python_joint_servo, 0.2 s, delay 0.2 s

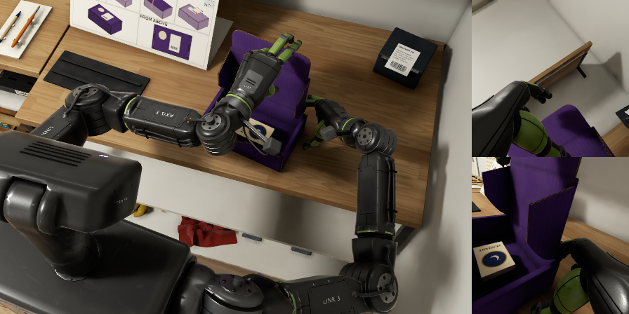R joints 42 43 -32 81 91 -60 -12, 566 -204 49, -7 50 -86, 85 47 21, 80, tips 15 0 124, 24 94 125, 6 94 125, -10 40 66, -22 39 60. L joints 71 1 -76 100 -19 -82 74, 555 -137 255, 82 -17 -55, -54 11 -83, 94, tips 15 8 124, 24 -101 125, 6 -101 125, -10 -40 67, -22 -39 60. Torso joints 364. Base. Camera -109 -288 1068, 46 18 -87, 37 -93 1
right.servo_j([0.739, 0.747, -0.553, 1.417, 1.583, -1.049, -0.209])
right.gripper.move(0.080)
right.move_thumb(0.015, 0.000, 0.124)
right.move_index(0.024, 0.094, 0.125)
right.move_middle(0.006, 0.094, 0.125)
right.move_ring(-0.010, 0.040, 0.066)
right.move_little(-0.022, 0.039, 0.060)
left.servo_j([1.231, 0.024, -1.321, 1.753, -0.329, -1.425, 1.290])
left.gripper.move(0.094)
left.move_thumb(0.015, 0.008, 0.124)
left.move_index(0.024, -0.101, 0.125)
left.move_middle(0.006, -0.101, 0.125)
left.move_ring(-0.010, -0.040, 0.067)
left.move_little(-0.022, -0.039, 0.060)
torso.move(0.364)
base.move(0.000, 0.000, 0.000)

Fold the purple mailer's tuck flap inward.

right.move_little(-0.021, 0.039, 0.060)
left.servo_j([1.191, -0.009, -1.378, 1.593, -0.529, -1.346, 1.422])
left.gripper.move(0.096)
left.move_thumb(0.015, 0.013, 0.123)
left.move_index(0.024, -0.106, 0.124)
left.move_middle(0.006, -0.106, 0.125)
left.move_little(-0.021, -0.039, 0.060)
